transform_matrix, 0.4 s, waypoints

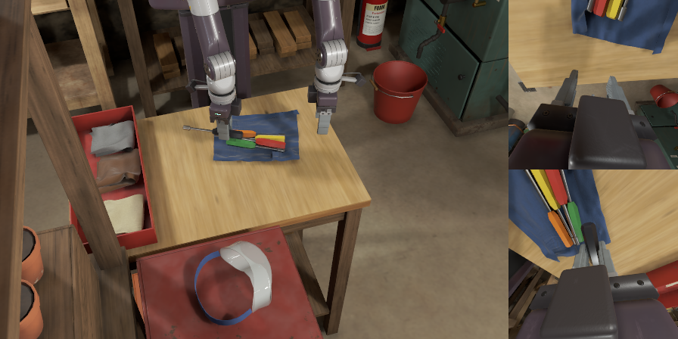R 506 -81 882, -1 0 -100, 90 -43 -1, 22. L 547 181 893, 0 -4 -100, -97 24 -1, 55. Base. Camera 1555 -219 1874, -66 14 -74, 23 97 -3
right matrix: 0.432 0.902 -0.013 0.506 0.902 -0.432 -0.005 -0.081 -0.010 -0.010 -1.000 0.882; gripper: 0.022
left matrix: -0.242 -0.970 0.003 0.547 -0.969 0.242 -0.043 0.181 0.041 -0.013 -0.999 0.893; gripper: 0.055
base: 0.000 0.000 0.000

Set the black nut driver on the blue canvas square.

right matrix: 0.321 0.947 -0.012 0.499 0.947 -0.321 -0.001 -0.003 -0.005 -0.011 -1.000 0.877; gripper: 0.000
left matrix: -0.244 -0.970 0.004 0.543 -0.968 0.243 -0.063 0.191 0.060 -0.020 -0.998 0.895
